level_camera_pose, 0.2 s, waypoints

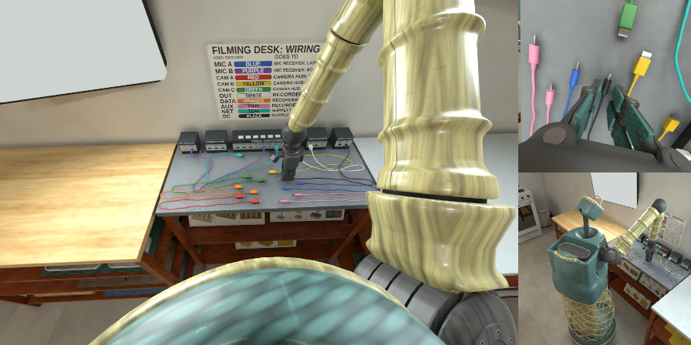R 125 670 572, 0 100 0, -6 0 100, 20. Base. Head -24 49. Camera 702, 0 75 66, 100 0 0
R531667393500600500494500600020 B500500500 E500500

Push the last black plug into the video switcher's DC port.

R531671393500600500495500600020
